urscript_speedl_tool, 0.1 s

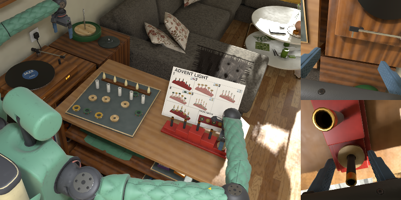R 467 1298 1062, 0 100 0, 46 0 89, 63. L -480 1071 1708, 0 100 0, -87 0 49, 110. Camera 1361, 4 69 73, 100 -6 0

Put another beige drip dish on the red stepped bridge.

speedl(in_tool([0.061, -0.009, -0.190, 0.00, 0.00, 0.00]), a=5) # right
rq_move(109) # right
speedl(in_tool([0.005, 0.002, -0.003, 0.00, 0.00, 0.00]), a=5) # left
rq_move(0) # left
